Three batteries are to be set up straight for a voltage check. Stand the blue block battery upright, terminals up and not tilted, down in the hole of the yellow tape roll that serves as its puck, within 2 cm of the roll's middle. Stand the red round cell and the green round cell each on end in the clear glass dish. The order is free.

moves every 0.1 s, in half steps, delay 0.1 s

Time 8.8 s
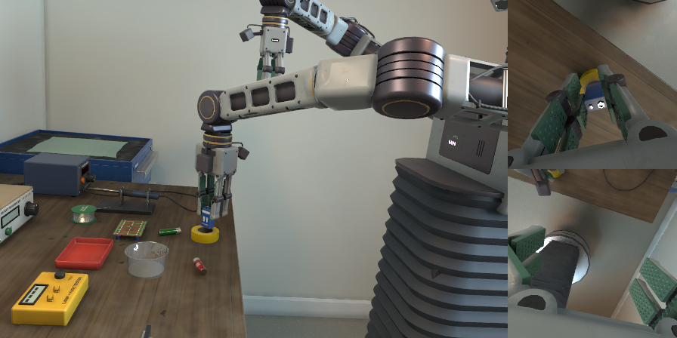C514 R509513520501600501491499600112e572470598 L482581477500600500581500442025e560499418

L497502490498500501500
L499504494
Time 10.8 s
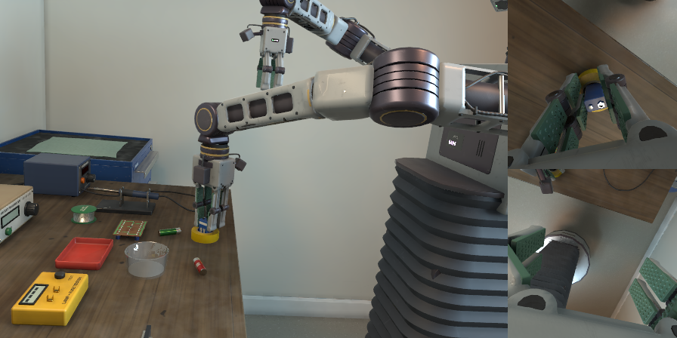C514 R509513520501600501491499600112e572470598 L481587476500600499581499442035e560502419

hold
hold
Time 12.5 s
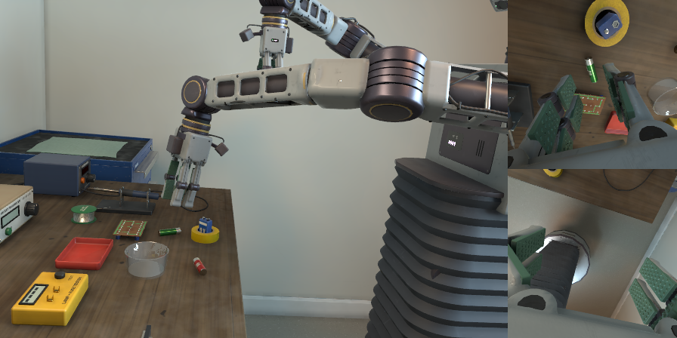C514 R510513520501600501491499600112e572470598 L461575474481598488552500415039e560502432

hold
hold
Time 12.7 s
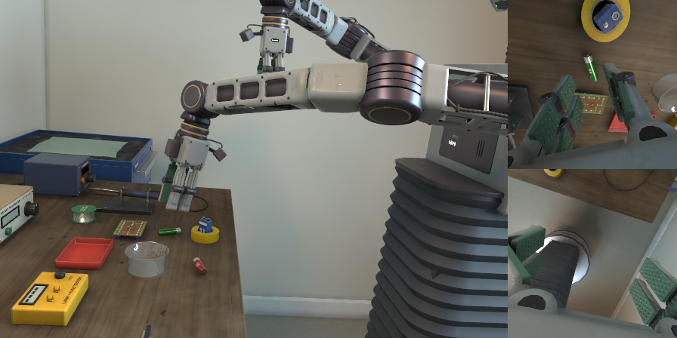C514 R509513520501600501491499600112e572470598 L460577473479597488550500413039e560503432

hold
hold
hold
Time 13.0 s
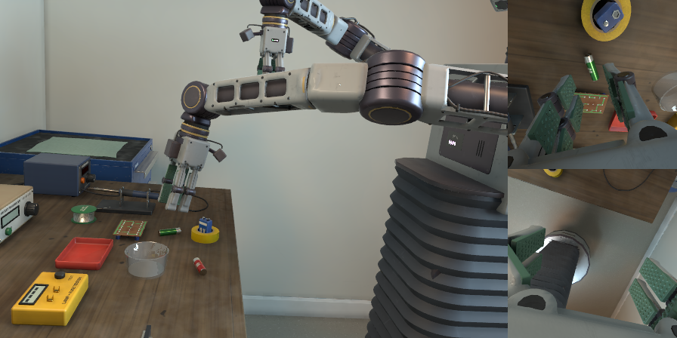C514 R510513520501600501491499600112e572470598 L461577473479597488550500414039e560503432

L506498495
L505498493
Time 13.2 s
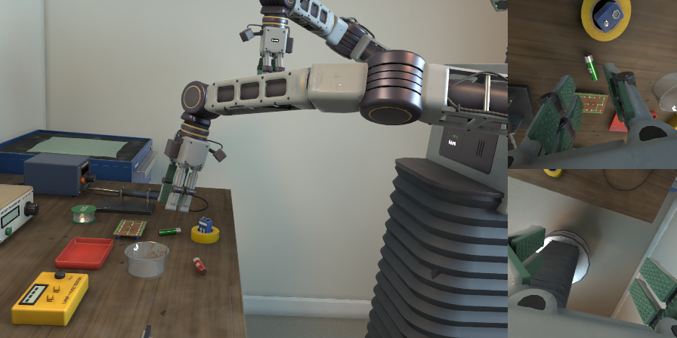C514 R509513520501600501491499600112e572470598 L461577473479597488550500414039e560502431

hold
hold
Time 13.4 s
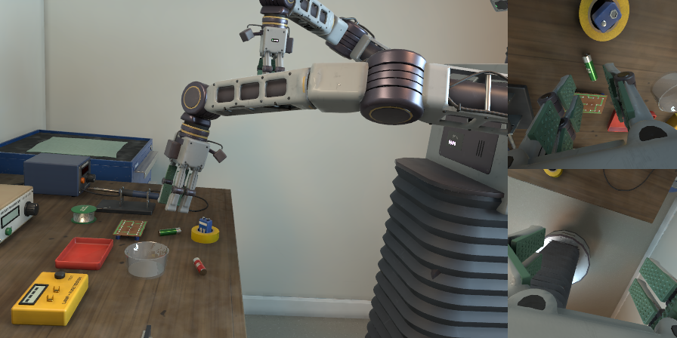C514 R509513520501600501491499600112e572470598 L461577473479597488550500414039e560502431

hold
L504510498500500500490
L500526496
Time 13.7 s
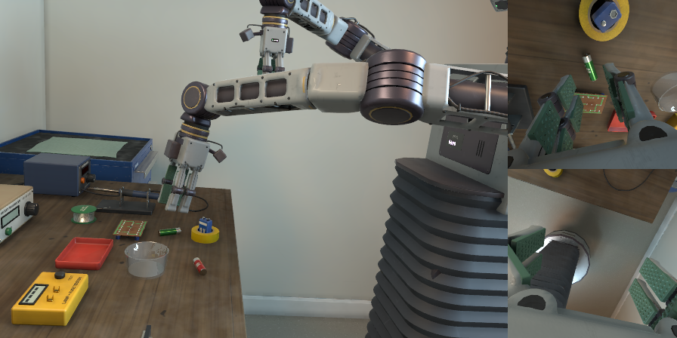C514 R509513520501600501491499600112e572470598 L461577473479597488550500414039e560503431

L495544494500498500500
L493554490
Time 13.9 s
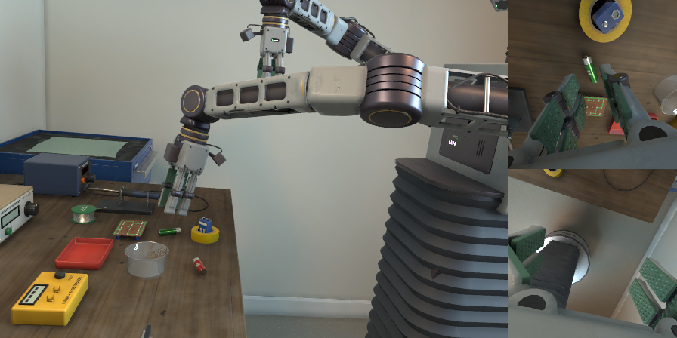C514 R510513520501600501491499600112e572470598 L460583472479597488551500414029e560507434

L496546491
L498528492
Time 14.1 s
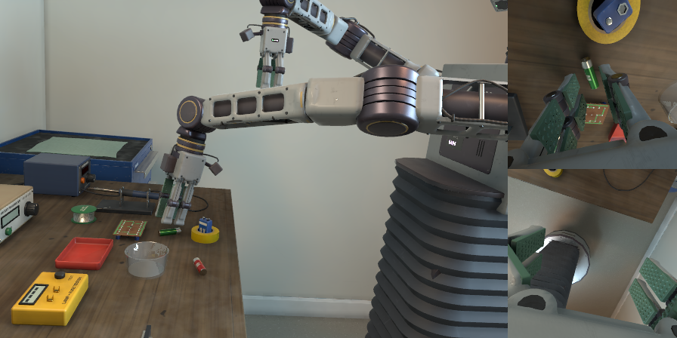C514 R509513520501600501491499600112e572470598 L459588472480597487551500414029e560512436

L502512495
L503504496
